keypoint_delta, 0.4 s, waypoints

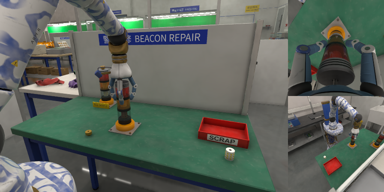R -98 248 686, 0 100 -1, 1 1 100, 56, tips 0 -35 147, 31 18 147, -32 19 147. Base. Camera 389, -1 33 94, 100 3 0

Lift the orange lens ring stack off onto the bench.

R500500500500500520500500480t500515495i483490494m516490494 B500500500
